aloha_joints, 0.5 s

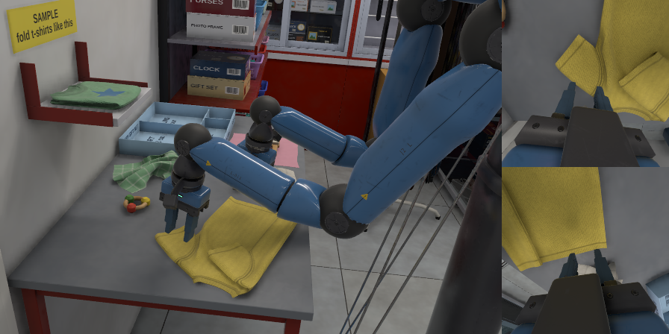R joints -6 -2 117 -4 -108 -66, 434 -191 880, 12 -5 -99, 94 -33 13, 34. L joints -20 22 85 0 -99 -89, 565 39 879, 13 -5 -99, -93 32 -14, 37. Torso joints 701. Base. Camera 367 850 1443, 6 -90 -43, -99 -9 7
[-0.348, 0.382, 1.488, 0.002, -1.725, -1.556, 0.40, -0.106, -0.033, 2.040, -0.062, -1.888, -1.153, 0.36, 0.701, 0.000, 0.000, 0.000]

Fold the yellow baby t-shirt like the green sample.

[-0.375, 0.610, 1.072, 0.001, -1.619, -1.520, 0.35, -0.047, 0.101, 1.842, -0.015, -1.905, -1.203, 0.33, 0.701, 0.000, 0.000, 0.000]
